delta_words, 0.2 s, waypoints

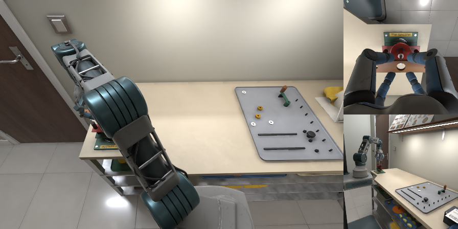R -294 525 432, 0 100 0, -72 0 69, 47, tips 0 -33 156, 33 0 156, 0 33 156, -33 0 156. Base. Head -3 52. Camera 734, 0 78 62, 100 0 0

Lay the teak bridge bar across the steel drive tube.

R right 1 down 6 tipaway 0 close 15t500512496i480497491m502481492r518497493 B500500500 E500500
